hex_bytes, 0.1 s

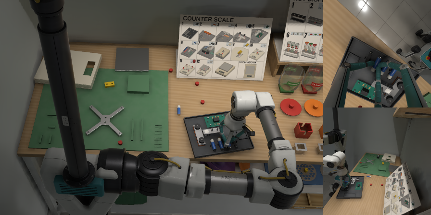R 338 1350 815, 0 100 3, -98 0 -19, 7, tips 0 -15 198, 6 6 197, -3 6 196. Base. Camera 2161, 4 81 59, 100 -5 0

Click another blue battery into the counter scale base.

800800800800800800FFF80071F8518CB89386C75D88F859800800800
